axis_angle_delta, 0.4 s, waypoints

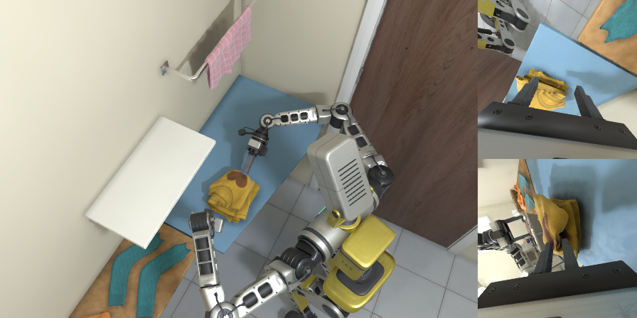R 452 50 80, -28 84 -47, 15 -45 -88, 20. L 376 306 109, 19 -32 -93, 86 51 0, 70. Base. Camera -108 639 1554, 36 -35 -86, -70 -71 0

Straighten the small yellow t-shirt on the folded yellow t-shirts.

right position: 1.0 -3.2 3.1
left position: 0.0 0.0 0.0
base: 0.0 0.0 0.0
